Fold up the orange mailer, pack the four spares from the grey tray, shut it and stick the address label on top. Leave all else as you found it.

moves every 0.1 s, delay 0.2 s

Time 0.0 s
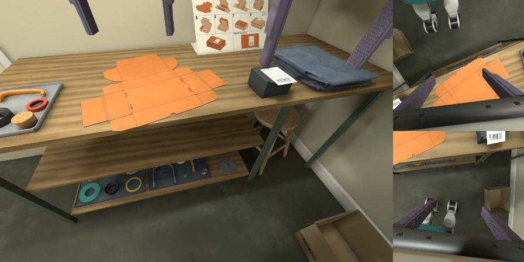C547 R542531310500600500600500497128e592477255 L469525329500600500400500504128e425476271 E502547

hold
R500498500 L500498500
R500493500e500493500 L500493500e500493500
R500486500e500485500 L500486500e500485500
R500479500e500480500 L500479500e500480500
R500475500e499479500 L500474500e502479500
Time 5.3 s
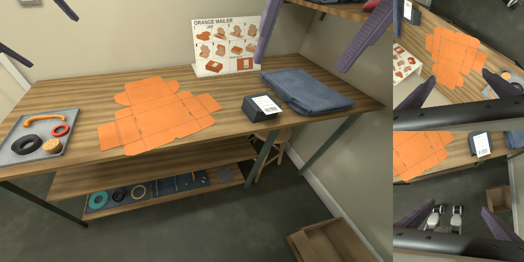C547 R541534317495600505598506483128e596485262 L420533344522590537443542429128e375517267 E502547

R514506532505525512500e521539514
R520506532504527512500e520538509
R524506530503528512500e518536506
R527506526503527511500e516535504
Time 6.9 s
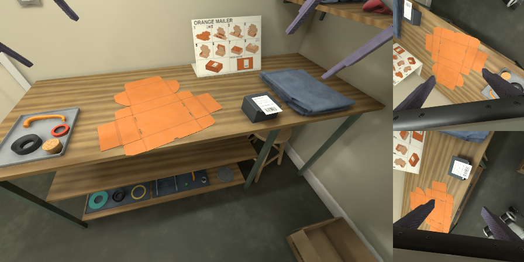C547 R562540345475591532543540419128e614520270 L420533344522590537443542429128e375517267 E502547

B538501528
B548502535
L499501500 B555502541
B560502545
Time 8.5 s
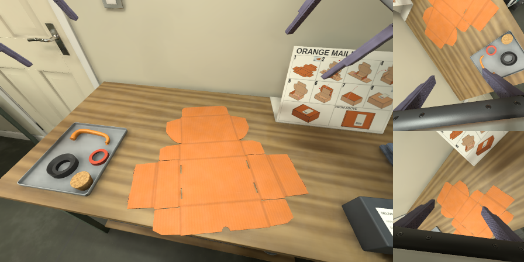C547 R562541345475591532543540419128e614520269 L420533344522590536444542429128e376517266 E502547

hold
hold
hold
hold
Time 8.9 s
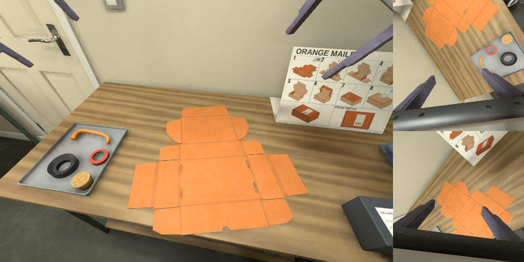C547 R562540344475591532543540419128e614520270 L420533344522590537444542429128e375517267 E502547

E501500
E510502
E524506
E531507
E524506
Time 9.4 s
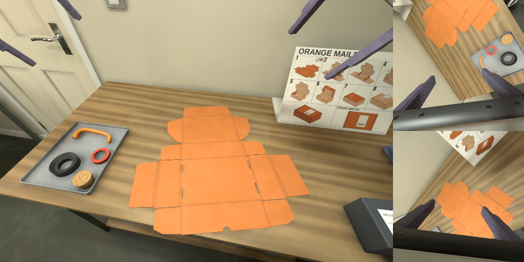C547 R565540343476591533541540418128e615520268 L422533346523590536442542430128e376517270 E503547

hold
hold
hold
hold
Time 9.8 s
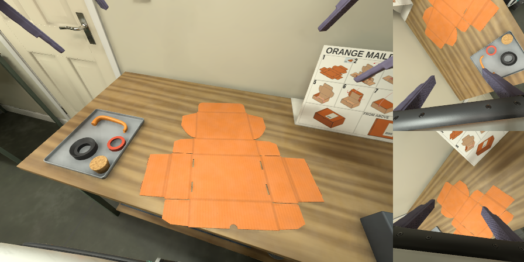C548 R576540336479591535533540415128e618519257 L434532353526590534436542436128e381516281 E508549

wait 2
R498520500495517502489 L511520497496483498490
R496541499491534505478 L523539493491466495481
R495550499489540506500 L527548492489460495500
R496549499489541506477 L527547491489459495471
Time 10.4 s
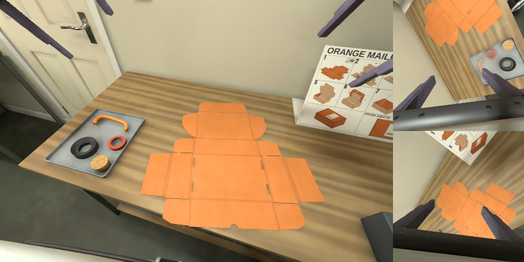C548 R575545336483593534517536408127e619520257 L438538352522591534449541424128e381517282 E509549

R495548499489541506500 L527546491490459494500
R494548498489541506489 L527546491490459494491e514504515
R494548497489541505500 L528547490490459494500e518503517
R494548497489540506489 L528547489489459494490
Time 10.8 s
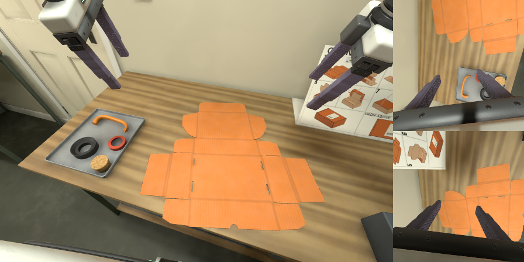C548 R573567336493596525457520412085e618526259 L449558348510595529505529404091e385520287 E509549

R493548498490540506500 L528546489489459494500
R493548498490541506489 L528546490490459494491
R492547497489541505500 L529546490490459494500
R492545497489539505496e490515511 L529546490490459494490
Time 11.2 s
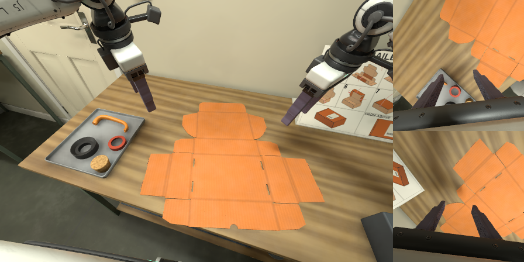C548 R570588334496599512413503451063e615532264 L462579343503598517562511423072e393523295 E509549

R494534498493529504500 L530546490490459494500
R497520499496518503500 L528543490491461494497
R498509500498509501500 L521531492493471496500
L513519496496482498500
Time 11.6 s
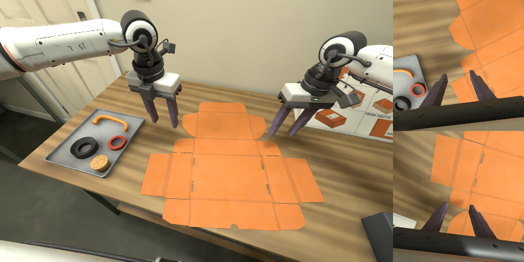C548 R567605333493600501400493499058e611539268 L475599339505600504596496472058e403531301 E509549

L506508498498491498500
hold
hold
L500500501
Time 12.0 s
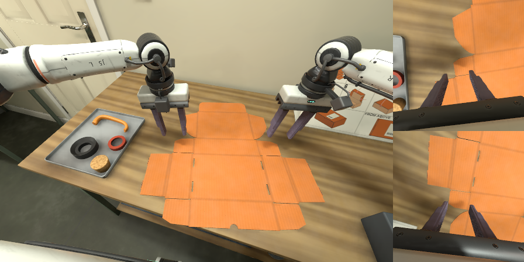C548 R567606333493600500400493504058e610540269 L479606337508600499600492497058e407536304 E509549

R501503500 L501503501
R504520499 L503520500e504504502
R506538498 L506538499e508513502
R506540498 L506539499500501500500
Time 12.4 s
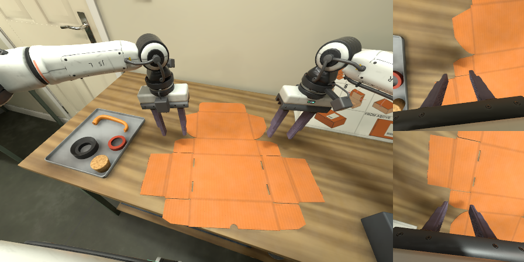C548 R567607334493600500400492504058e611540269 L480608337508600500600492496058e407536304 E509549

R504530499 L504530500
R502519500 L502519500
R500512500 L501512500
R499509500 L501508500
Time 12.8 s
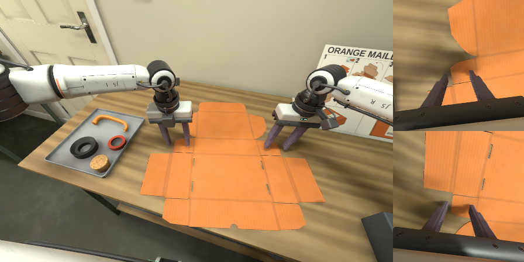C548 R570622333493600500400493504058e611546268 L482622337508600499600492495058e410542305 E509549

R499507500 L500508500
R500505500 L500506500
hold
hold
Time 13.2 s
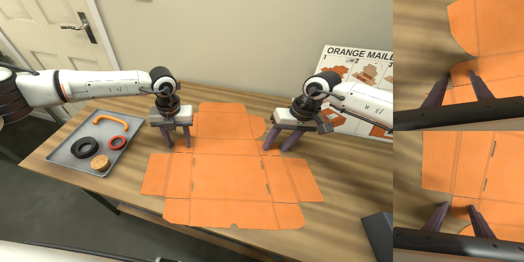C548 R569625333493600501400493504058e611548268 L482625337508600500600492495058e410544305 E509549

R497503500 L503504499
R494501500 L505502499
R491501500500500502500 L508502499
R490501500 L510501499
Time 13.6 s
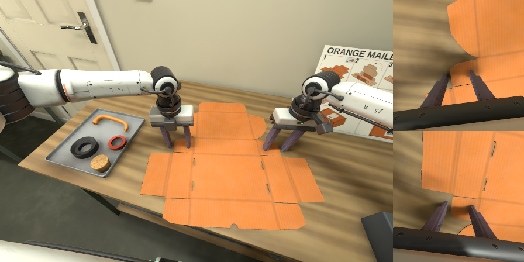C548 R569625333494600500400494504059e610548268 L482625337507600500600493495059e411544305 E509549

L509501499
R496500500
R497497500 L503498499
R497494500500500502500 L503494499500500498500
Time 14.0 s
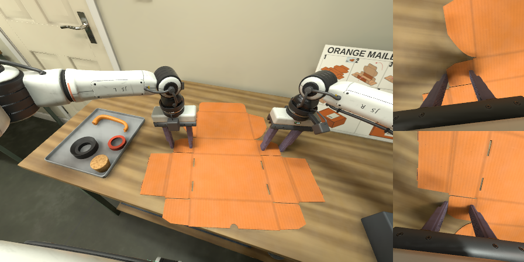C548 R567625333493600500400493504058e610548269 L484625337507600500600493495059e413544306 E509549

R496488500500500504500 L504488500500500496500
R495484500500500506500 L505484500500500494500
R492481501501500509500 L508481500500500490500
R489479501501500513500 L511478500499500487500
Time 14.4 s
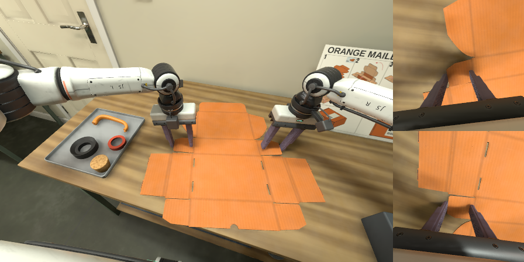C548 R567622333490600500401490505059e610547268 L485622337510600500599490496059e412543305 E509549

R486477500501500517500 L514477499499501483500
R486480500500499520500 L514480499499501480500
R498492500498498522500 L502491499497501478500
R511504499496497523500 L489503499494503477500
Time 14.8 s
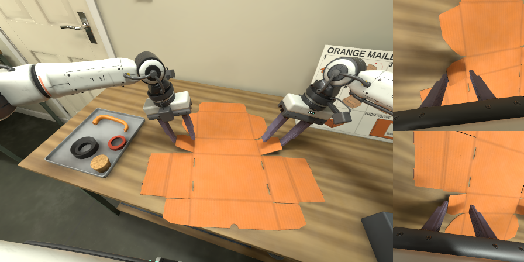C548 R564612333472596502404472505059e614546265 L488613337528596499596472496059e405542303 E509549

R518513499495497522500 L483513500493503478500
R516515500496497520500 L484515501494503481500
R505513500496497515500 L493513501495503486500
R495509500496497509500 L505508501495503490500
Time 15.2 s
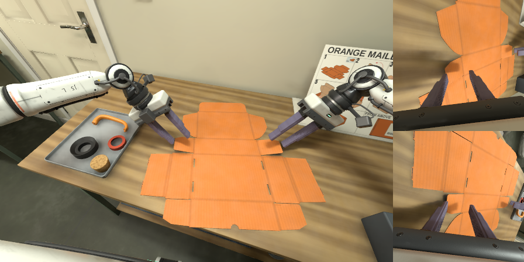C548 R569614333443582495418443504058e615552262 L483615336556582490582443496058e391550294 E509549

R487504501496496504500 L513503500495504496500
R485501502495496500500 L516501500495505500500
R485499503495495498500 L516499501495505502500
R486499503495495497460 L514499502496504503460
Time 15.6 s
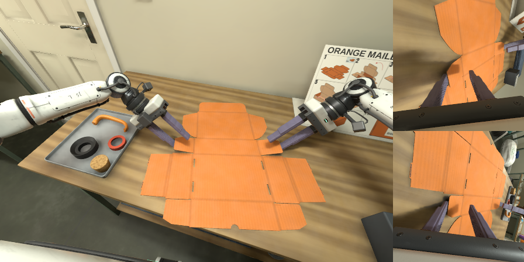C548 R566618333434574486425433503058e609557267 L486618337564574480575434497058e393556293 E509549

R491500501497497498460 L508499501497502502460
R497500500499499499460 L503500500499501501460
L501500500500500500460
R500499500500500500460 L501500500500500500478
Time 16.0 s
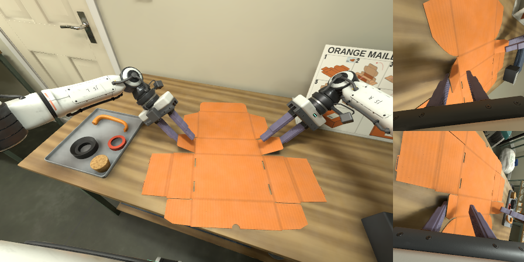C548 R561618334437574479423436503052e601556274 L490617337561574473577436497033e401557298 E509549

hold
hold
hold
hold
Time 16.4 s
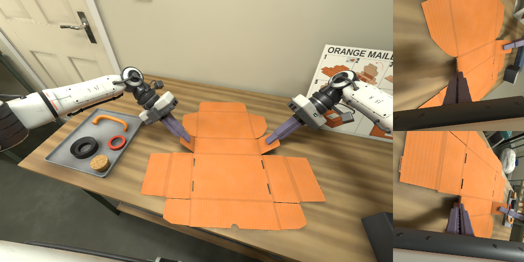C548 R561617334437575479423436503002e601556274 L490617337561574473577436497002e402557298 E509549

hold
R500499498510499504500 L499498497510501495500
R500497495521499507500 L498496495521501491500
R501494492527498509500 L498494492526502489500
R501493492529497509500 L499494492528503489500
R501494492530496509500 L499495492529504489500e468500469
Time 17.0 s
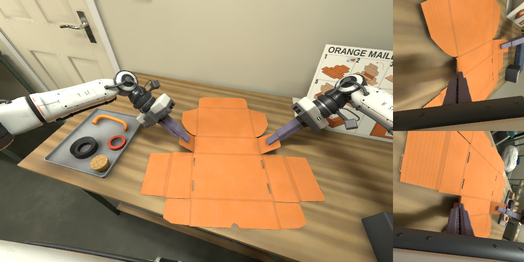C548 R562617333434574489426433493002e610557265 L490617336566574483572432486002e394557293 E509549

R500493491530494509500 L499494491529505489500
R500493492530492509500 L499494491529507489500
R500494493529491509500 L499494493529509489500
R500493493529489509500 L499494493528511490500
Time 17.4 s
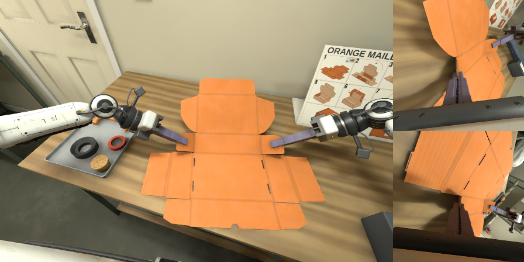C548 R563614329424563516437435459002e623561245 L489614333577563509559434453002e379558280 E509549

R500492493528486509500 L499492494527513490500
R499491494528485507500 L499492494527515491500
R498490494528484506500e494510504 L499491495527516492500
R498489494528483504500e492510510 L500490494527517494500
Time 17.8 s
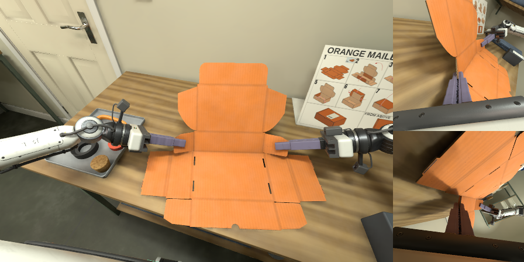C548 R564611326414543526454452425002e625567235 L487611330588543518540452422002e374563269 E509549

R498490495527482502500 L501490495527517496500
R498493494527482500500 L501493494527517498500
R497495494528482499500 L501495494528517499500
R497500494528483497500 L502499494528517501500
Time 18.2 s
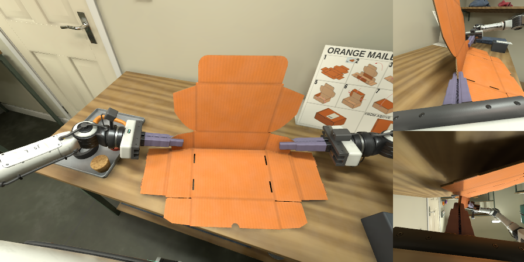C548 R564606324406527520476485404002e622571238 L487606328596527511515486402002e375572264 E509549

R497504494528484495500 L502503495528516503500
R496509494528485493500 L502508494528515504500
R496512494528486492500 L502512494528514505500
R496516494529488491500 L503516494529512506500
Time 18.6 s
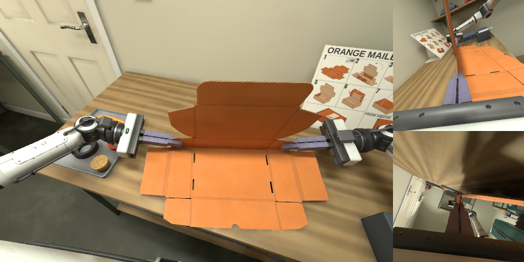C548 R564605322403524508499527404002e617574244 L486605325597525499492527404002e379577265 E509549

R496518494529489490500 L503518494529511507500
R496519494529490489500 L503518493529509508500
R496517494529492489500 L504516493530508508500
R496515494529494489500 L504515493529506508500e492494494
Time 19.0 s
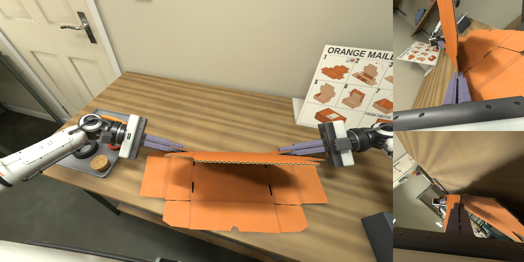C548 R564611319406534502521563425002e616575245 L486611323594534493472563428002e381579266 E509549

R496513494529495489500 L503512493529505508500
R496510495528496489500 L503511493528504509500
R495512495528497489500 L503512493529503510500
R495510496522499492500e505503473 L504510494522502507500
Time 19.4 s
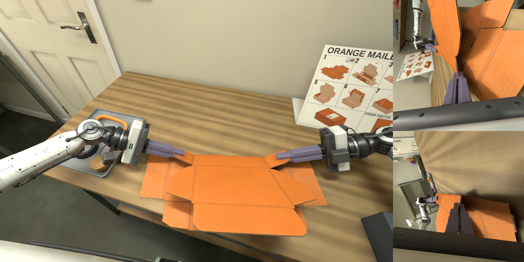C548 R563616317412546509539583459004e620575236 L487616321589545502459583463004e377576263 E509549

R496507497512500496500e500506484
Re499505492
L503508498503500501500
hold
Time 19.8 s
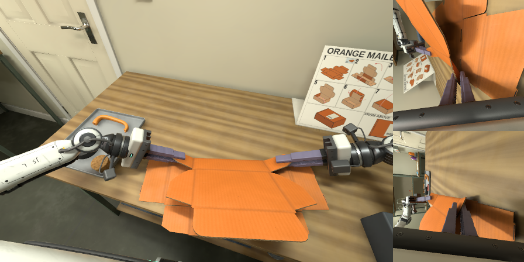C548 R564618315417551520549586484011e623575228 L487617319585551512451586488010e375573261 E509549

hold
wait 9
R496504503491502504500 L503505501490498498500
R497500506478503509500 L502502505477497494500
R498494509473504512500 L502495509472496491500
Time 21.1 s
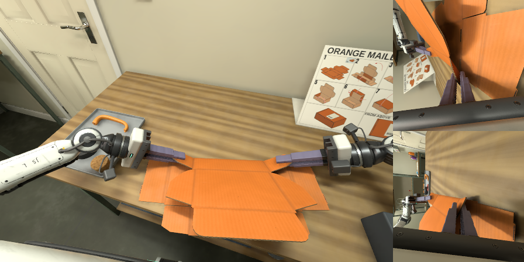C548 R564618315417551520549586484011e623575227 L487617319585551512451586488010e375573261 E509549

R498489509472504513500 L502491510471497490500
R500486511472504513500 L502487512471496490500
R501484513472506513500 L502485514470495490500
R501483514473508513500 L502483517471493490500
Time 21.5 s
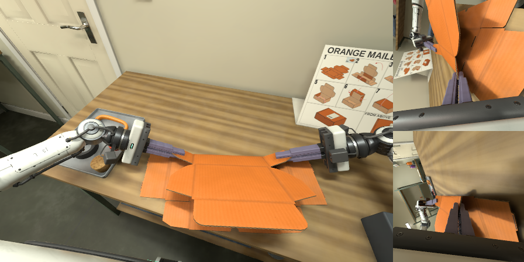C548 R563616319411545509534578448003e618577238 L487615322590545501461579452003e379576265 E509549

R501483515473510512500 L502483518472491491500
R501483517474512511500 L502484520473489492500
R501484518475515511500 L503485521473487492500
R501488518476518510500 L504489521475484493500
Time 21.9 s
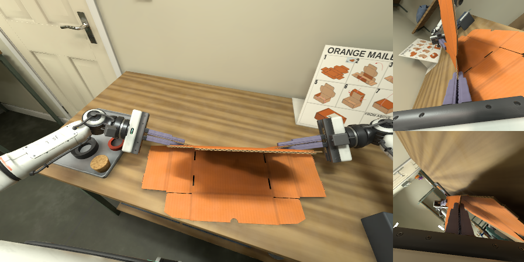C548 R565609325405532506513554417002e614576248 L487609329595532495478555419002e383579270 E509549

R501493518478520509500 L505492521477482494500
R499498517481523508500 L505498520479479496500
R498502515483525507500 L506502518482477497500
R498506512485527505500 L507507514484475498500
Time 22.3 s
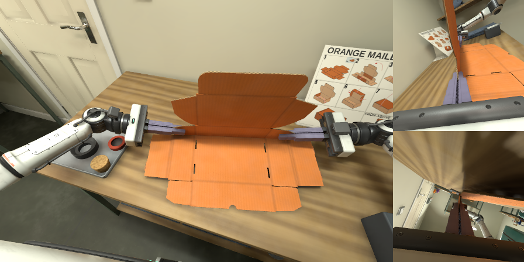C548 R566604333405525522483521404002e615576246 L488604339597524508503521402002e383579270 E509549

R497508510488527503500e516493463 L507509511487475499500
R496507506493520502500 L505508506492481500500
R497505503496511502500 L504505503496489500500
R497504503498507501500 L504504502497494500500
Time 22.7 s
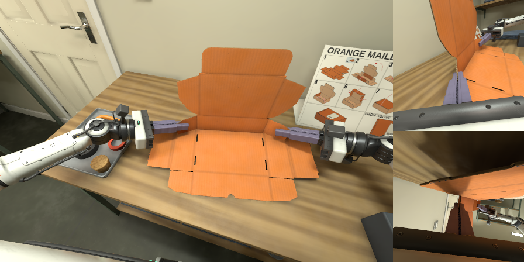C548 R566606339419527552446498416002e622575230 L490606346589527537539498408002e379574268 E509549

R498503502498507501500 L505503501498494500500
R497503501498507501500 L507502500498494500500
R497503502498506501500 L504502501498495500500
R496504502498506501500 L503502502498495500500
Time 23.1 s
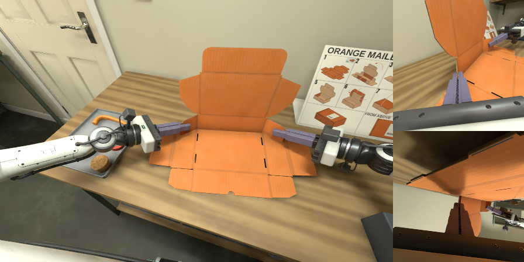C548 R565608340428530562434494425002e624573225 L491608347583529548552494415002e377565273 E509549

R497504502498507501500 L503503501498493500500
R497506501497510500500 L504504501498490501500
R497509502496513499500 L506506502497487501500
R494508502497513500500 L505507502497487501500
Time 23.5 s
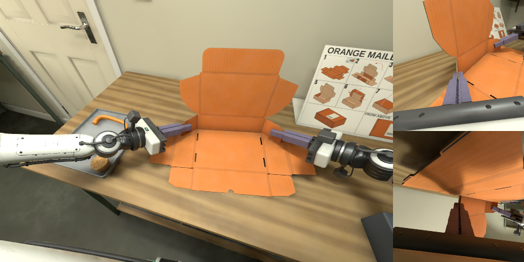C548 R564609341435533569426492434002e626571223 L492609348577532555560492421002e380554281 E509549

R491504502498508500500 L504505501499491501500
R494501501499505500500 L503503500499494500500
R497501500499504500500 L503503499499496500500
R495501500499504501500 L503503499499496500500
